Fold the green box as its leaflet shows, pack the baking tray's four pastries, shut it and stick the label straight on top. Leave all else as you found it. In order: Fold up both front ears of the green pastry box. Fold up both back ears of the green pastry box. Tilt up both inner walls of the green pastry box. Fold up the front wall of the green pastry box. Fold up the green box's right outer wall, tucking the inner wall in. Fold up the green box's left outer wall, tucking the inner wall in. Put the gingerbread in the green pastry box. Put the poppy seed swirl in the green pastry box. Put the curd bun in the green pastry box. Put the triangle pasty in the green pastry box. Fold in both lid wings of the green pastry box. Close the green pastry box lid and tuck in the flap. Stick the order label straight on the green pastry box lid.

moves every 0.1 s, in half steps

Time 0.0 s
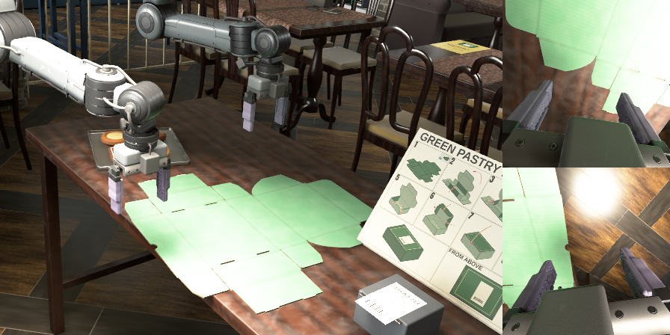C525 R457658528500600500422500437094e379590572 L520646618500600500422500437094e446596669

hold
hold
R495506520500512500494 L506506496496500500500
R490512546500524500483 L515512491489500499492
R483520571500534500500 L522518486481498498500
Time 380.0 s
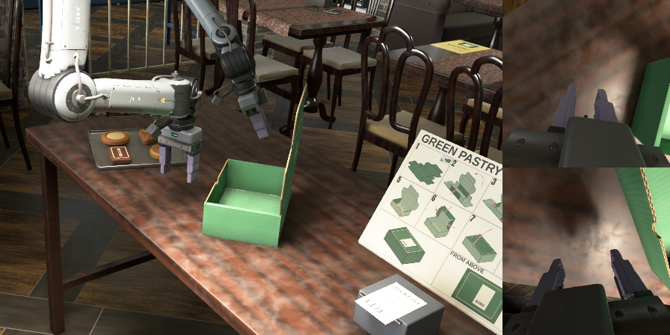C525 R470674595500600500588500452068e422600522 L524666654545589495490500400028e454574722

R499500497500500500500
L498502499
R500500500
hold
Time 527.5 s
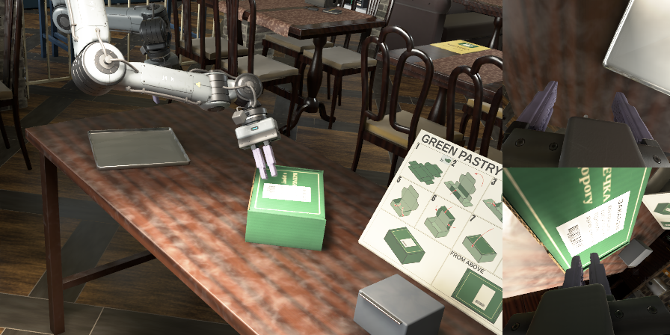C525 R526663580530580447592461493013e427603573 L451666717524596513415527455080e368615745

R523514493503500532487
R519526498502500519500
R515532500
R507528499
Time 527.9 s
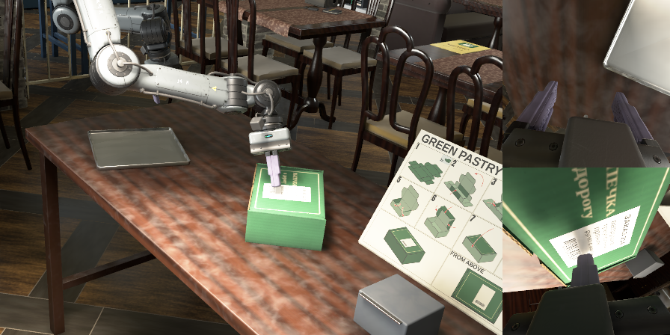C525 R530669580520583449596473493000e434606583 L451666717524596513415527455080e368615745

R503516499
R500510500
R500510500
hold
hold
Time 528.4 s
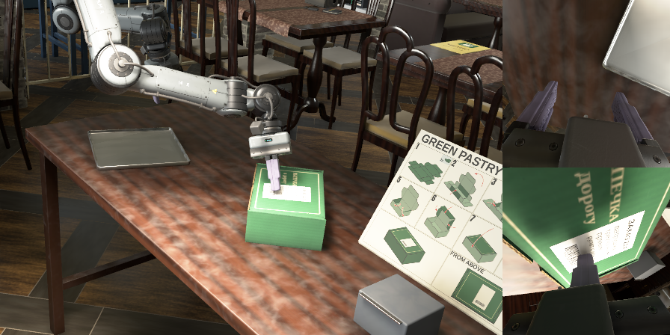C525 R530671579520583449596472493000e434606583 L451666716524596512415527455080e368615746

R500498500
R504490500
R537488497
R566490495
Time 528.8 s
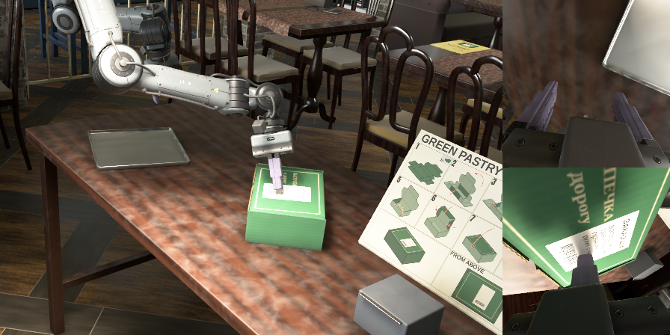C525 R533670579520583449596472493000e437606584 L450666716524596512415527455080e368615745

R550498497
R515508500
R496514500
R497510501
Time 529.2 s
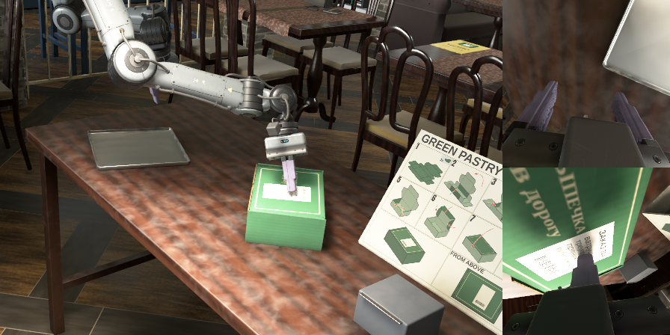C525 R539670579520583449596472493000e442604588 L450666716524596512415527455080e368615745

R500506500
hold
R500496500
R507488499
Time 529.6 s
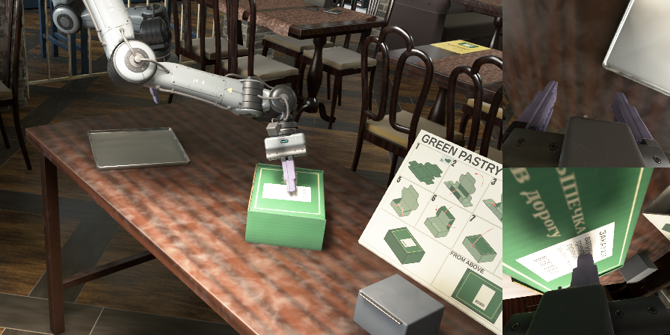C525 R539670579520583449596472493000e442604588 L451666716524596512415527455080e368615746

R537488497
R564492494
R549498498
R517506501
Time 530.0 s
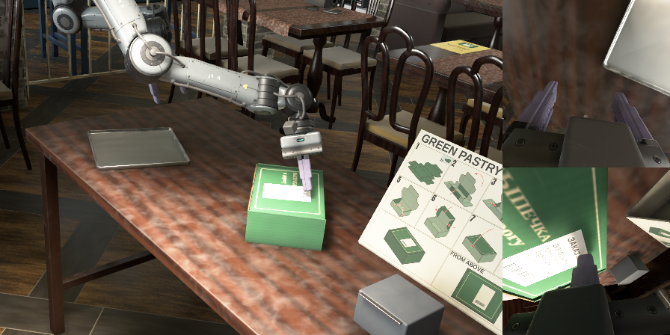C525 R549668578520583449596472493000e451601592 L451666717525596513415528455080e368615745

R496514500
R498512499
R502506501
R500504500
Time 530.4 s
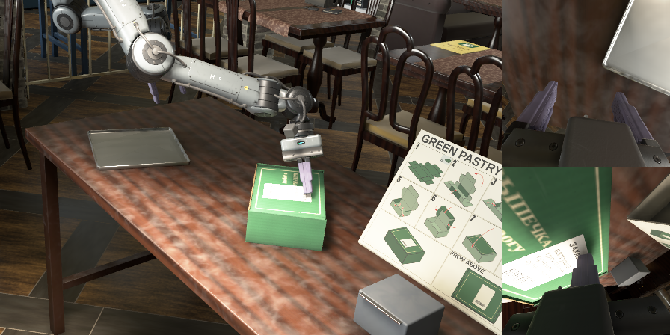C525 R549670578520583448596472493000e452600593 L451666716524596512415527455080e368615746

R498496499
R498488499
R500490500
hold
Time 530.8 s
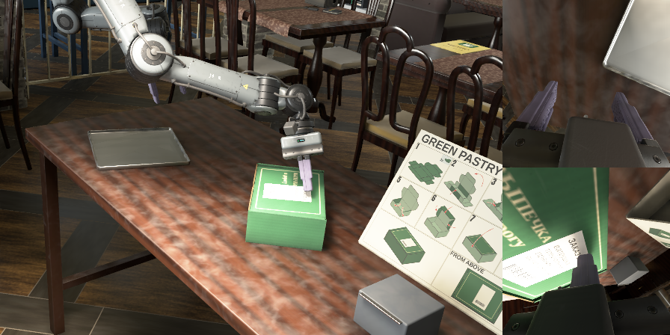C525 R549669578520583449596472493000e451601592 L451666716524596512415527455080e368615745

hold
hold
R500484500500500500515
R498468499500500500533 L500500500500500500504
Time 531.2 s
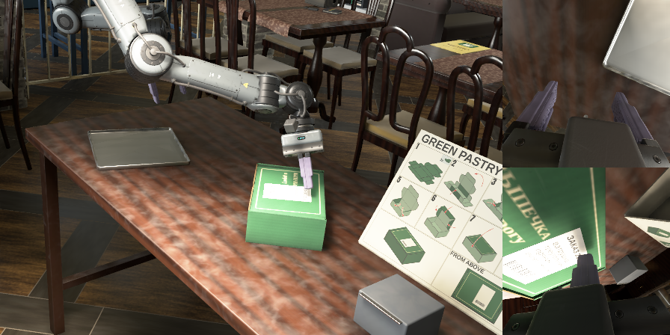C525 R549666578520583449596472493000e451601592 L451666717524596512415527455080e368615745

R496462500
R492460503499500502540
R480462511499500502540
R466464517500500500540 L500500500500500500505
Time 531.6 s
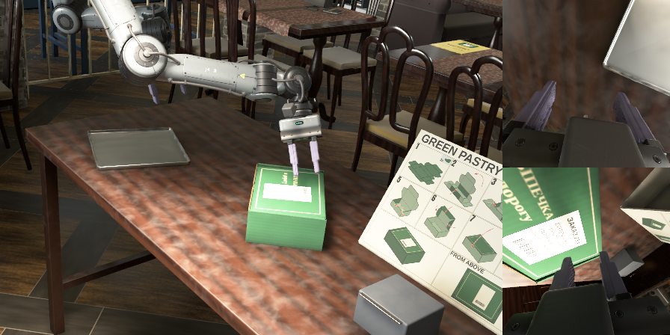C525 R545657580520583448596473493045e448601588 L451666716524596512415527455089e368615745

R447466524500502500529
R434466529500502500532 L500500500500500500505
R430466532
R433468531500500500514 L500500500
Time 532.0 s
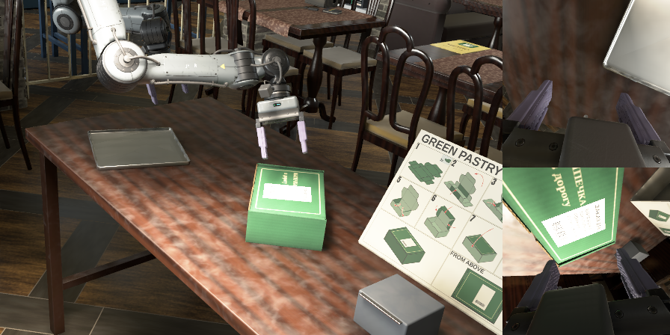C525 R531649586520583448596472493091e438603581 L451666716524596512415527455094e368615745

R446474526
R460482519
R480490511e497494488
hold
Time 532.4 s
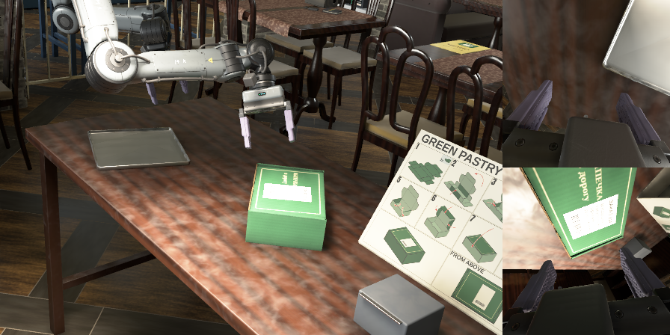C525 R524646590520583448596472493094e433603576 L451666716524596512415527455094e368615745

hold
hold
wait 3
R503500499
hold
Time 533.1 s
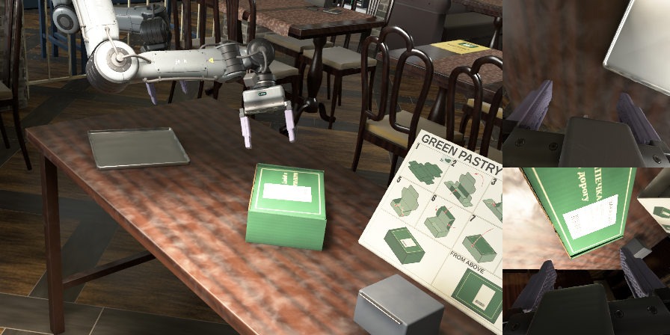C525 R524646590520583448596472493094e434603576 L451666716524596512415527455094e368615746

hold
hold
hold
hold
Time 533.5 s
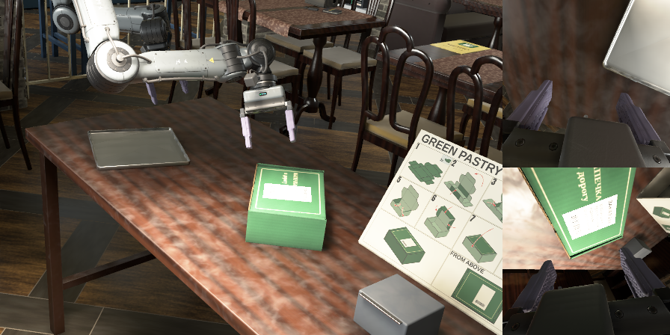C525 R524646590520583448596472493094e434603576 L451666716524596512415527455094e368615746

hold
hold
hold
hold
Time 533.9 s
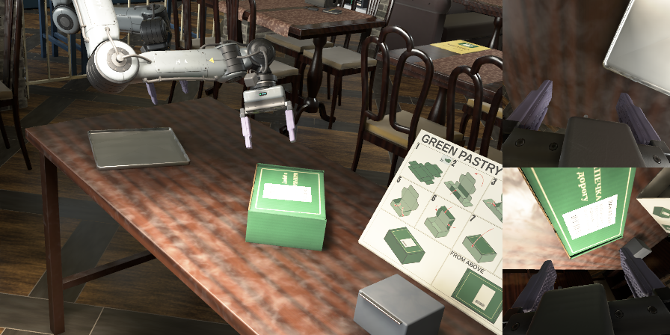C525 R524646590520583448596472493094e434603576 L451666716524596512415527455094e368615746

done
